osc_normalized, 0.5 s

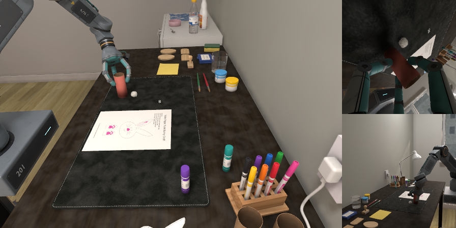R 397 366 69, 27 -58 -77, 33 -69 64, 42, tips 0 -25 146, 27 15 146, -27 15 146. Camera 616 -456 480, -1 81 -58, 100 -2 -5

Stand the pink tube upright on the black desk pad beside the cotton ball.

[0.003, 0.001, -0.020, 0.007, 0.008, 0.001, 0.37, 0.000, -0.016, 0.002, 0.054, 0.022, 0.012, -0.059, 0.020, 0.013]
